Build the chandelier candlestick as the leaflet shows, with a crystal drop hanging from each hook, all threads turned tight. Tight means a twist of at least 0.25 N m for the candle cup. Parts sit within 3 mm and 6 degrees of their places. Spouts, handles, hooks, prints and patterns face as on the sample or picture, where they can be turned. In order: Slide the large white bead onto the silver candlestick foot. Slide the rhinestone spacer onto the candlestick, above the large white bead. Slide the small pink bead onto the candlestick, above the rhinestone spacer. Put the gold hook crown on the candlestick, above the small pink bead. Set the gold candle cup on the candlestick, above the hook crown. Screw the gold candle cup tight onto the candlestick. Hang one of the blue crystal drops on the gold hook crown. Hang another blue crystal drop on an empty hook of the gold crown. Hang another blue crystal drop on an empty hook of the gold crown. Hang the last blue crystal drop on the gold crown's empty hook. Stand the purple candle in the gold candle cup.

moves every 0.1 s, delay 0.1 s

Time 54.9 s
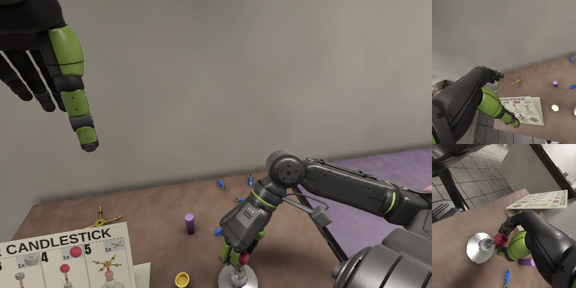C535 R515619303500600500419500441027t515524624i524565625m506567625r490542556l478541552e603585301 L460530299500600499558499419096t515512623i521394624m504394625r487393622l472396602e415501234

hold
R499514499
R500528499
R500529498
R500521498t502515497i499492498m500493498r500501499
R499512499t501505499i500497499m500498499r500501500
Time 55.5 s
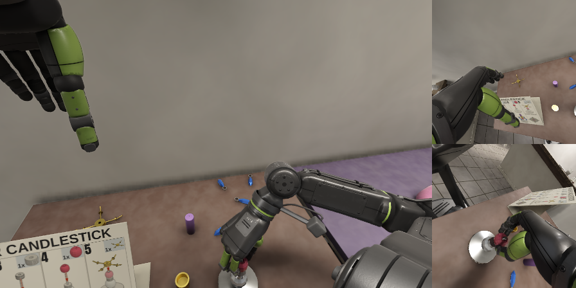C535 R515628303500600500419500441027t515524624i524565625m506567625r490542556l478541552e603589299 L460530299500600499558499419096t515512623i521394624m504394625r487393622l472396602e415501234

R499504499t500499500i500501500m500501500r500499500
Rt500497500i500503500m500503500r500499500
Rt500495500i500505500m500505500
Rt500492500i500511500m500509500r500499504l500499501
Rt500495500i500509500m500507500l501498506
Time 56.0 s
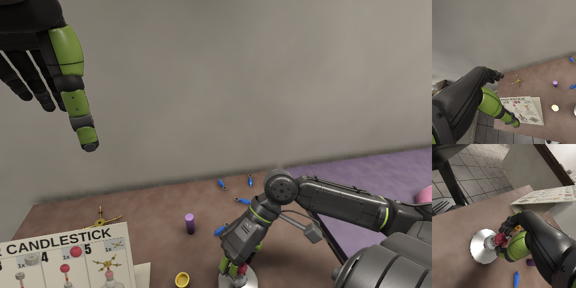C535 R515632303500600500419500441033t515521624i524568625m506570625r490542556l478541552e603590298 L460530299500600499558499419096t515512623i521394624m504394625r487393622l472396602e415501234

Rt500498500i500505500r500499507
Rl500499503
R500487499r500500504l500500502
R499470499t500501500m500499500l500500502
R495457500500501500500r500500502
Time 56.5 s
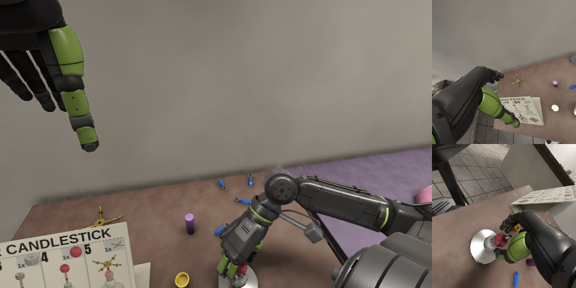C535 R515630303500600500419500441045t515517624i524577625m506577625r490540564l478539557e603589298 L460530299500600499558499419096t515512623i521394624m504394625r487393622l472396602e415501234

R490452502499502499500
R484463504499504499500l500500501
R479482506498507499500e483498521
R475493507498508499500e476516519
R474495507498507500500
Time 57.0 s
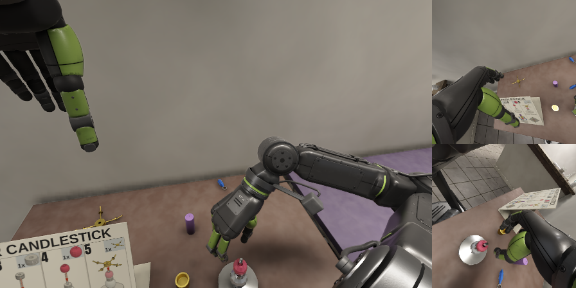C535 R509612305501600499416500446044t515517624i524577625m506576625r490540566l478539559e598581310 L460530299500600499558499419096t515512623i521394624m504394625r487393622l472396602e415501234

R469496509498509499500
R458500513497513499500
R449502515497516499500
R446504516497517499500
R447504516497516499500
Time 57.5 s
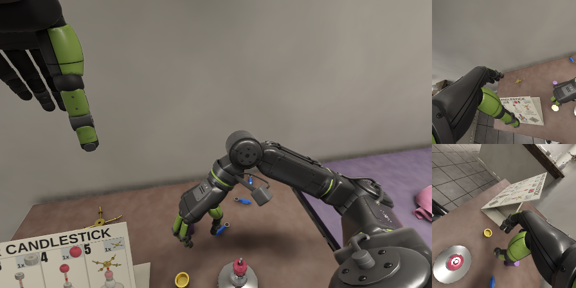C535 R490611312502600493406500465044t515517624i524577625m506576625r490540566l478539559e577595320 L460530298500600499558499419096t515512623i521394624m504394625r487393622l472396602e415500234

R448504516497516499500
R449504517497517500500
R450505517498517500500
R449507517499516500500
R450509518500514501500
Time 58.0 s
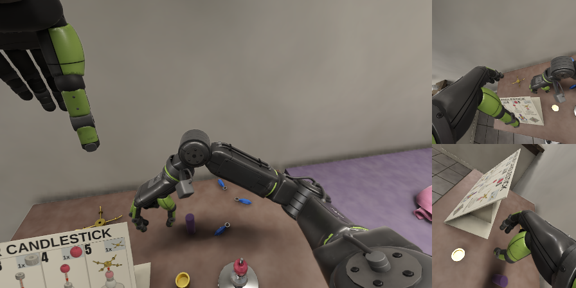C535 R462614321501599485400501495044t515517624i524577625m506576625r490540566l478539559e551601325 L461530298500600499558499419096t515512623i521394624m504394625r487393622l472396602e415500233

R451513519501513501500
R452516519503512501500
R453518519504510501500
R454520520505509500500
R455520520506509500500
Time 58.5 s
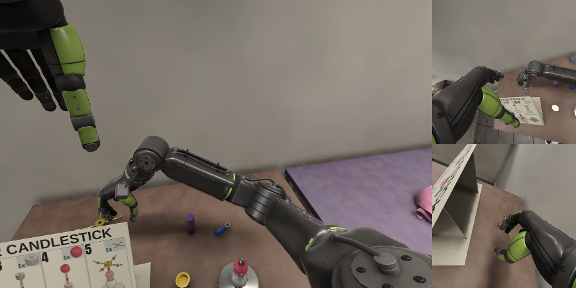C535 R435622332498599487402501518044t515517624i524577625m506576625r490540566l478539559e529602324 L461530298500600499558499419096t515512623i521394624m504394625r487393622l472396602e416500233

R455521520507509499500
R456523520506509499500
R457525520506508500500
R465527517505507500500
R476529512504505500500
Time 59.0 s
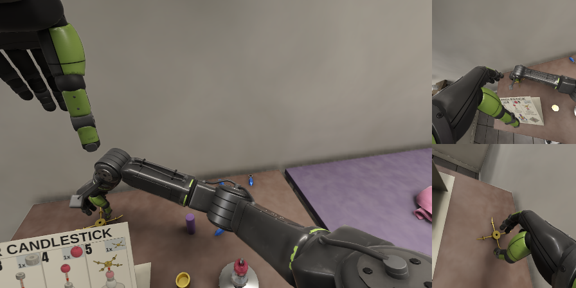C535 R411634343500600496406501533044t515517624i524577625m506576625r490540566l478539559e506597318 L461530298500600499558499419096t515512623i521394624m504394625r487393622l472396602e416500233

R487523507503503500500
R496512503
hold
hold
hold
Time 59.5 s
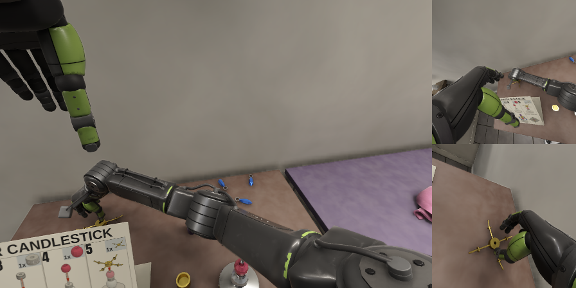C535 R404643347500600500407500537044t515517624i524577625m506576625r490540566l478539559e498595313 L461530298500600499558499419096t515512623i521394624m504394625r487393622l472396602e416500233

hold
hold
R502500499
hold
hold
hold
